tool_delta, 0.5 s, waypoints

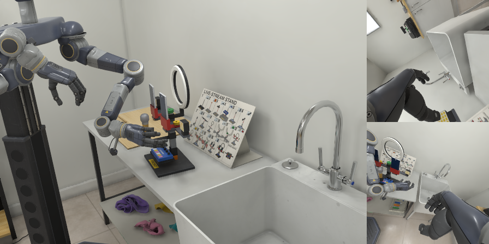R -386 332 1131, -3 98 17, 98 0 19, 40, tips 15 19 125, 21 75 125, 4 74 125, -13 75 121, -28 77 110. L -134 587 1370, 93 18 32, -33 0 94, 80, tips 15 1 124, 24 -94 125, 6 -94 125, -10 -40 66, -22 -39 60. Base. Camera 828, -3 36 93, 100 8 0

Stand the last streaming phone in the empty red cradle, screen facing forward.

done
